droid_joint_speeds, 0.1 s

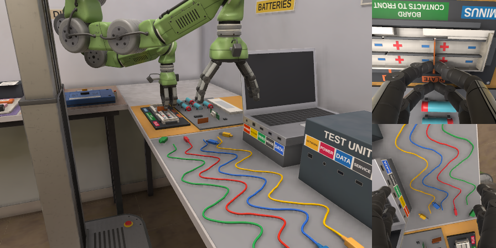R joints 41 -17 94 40 112 157 -98, 392 -470 185, 0 0 -100, -98 19 0, 126, tips 18 -74 147, 18 74 147, -18 74 147, -18 -74 147. L joints -29 -39 71 73 46 -129 -13, 363 43 32, 2 0 -100, -3 100 0, 0, tips 18 6 147, 18 -7 147, -18 -5 146, -18 7 146. Torso joints 776. Base. Camera 70 -1122 356, 29 90 -33, 95 -31 -1

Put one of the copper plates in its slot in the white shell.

[0.00, 0.01, -0.01, 0.00, 0.00, 0.00, 0.00, 0.00, 0.000, 0.000, 0.000, 0.000, 0.000, 0.000, 0.000, 0.000, 0.000, 0.000, 0.000, 0.000, -0.11, -0.14, -0.17, 0.32, -0.33, 0.33, -0.12, 1.00, 0.000, 0.000, 0.000, 0.000, 0.000, 0.000, 0.000, 0.000, 0.000, 0.000, 0.000, 0.000, 0.000, 0.000, 0.000, 0.00]
